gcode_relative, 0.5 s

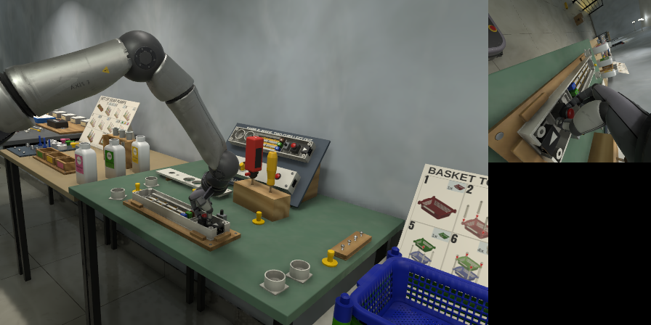R 528 -203 42, 25 -1 -97, -1 100 -2, 11, tips 13 23 104, 13 55 105, 6 38 53, -8 36 47. Base. Camera -62 -843 433, 73 63 -26, 67 -74 5

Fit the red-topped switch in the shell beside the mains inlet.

G91 G1 X0.0 Y0.0 Z0.0 A0.0 B0.0 C0.0 S17.3
M100 (thumb) 0.0 -10.9 2.1
M100 (index) -1.1 11.3 2.1
